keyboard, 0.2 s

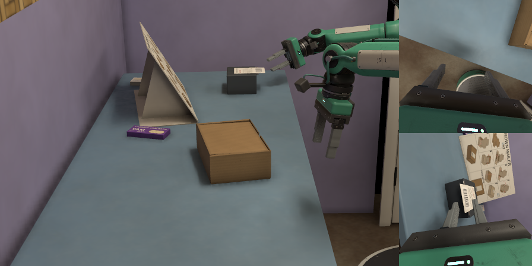R 251 634 2329, -87 31 -38, -34 -94 3, 30. L 271 575 1380, -18 98 -2, -14 -1 99, 87. Base. Camera 727, -1 36 93, 100 4 0

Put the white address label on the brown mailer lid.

R> a15 f6 s6
